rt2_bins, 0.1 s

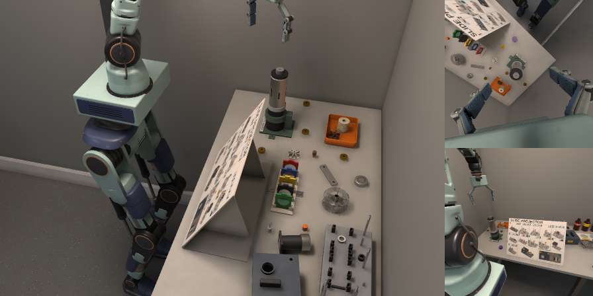R 432 214 396, 1 1 -100, -85 53 0, 138. Base. Camera 697 -1123 1109, -22 71 -66, 95 30 0

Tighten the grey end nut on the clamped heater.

1 128 128 128 128 128 128 1 128 128 128
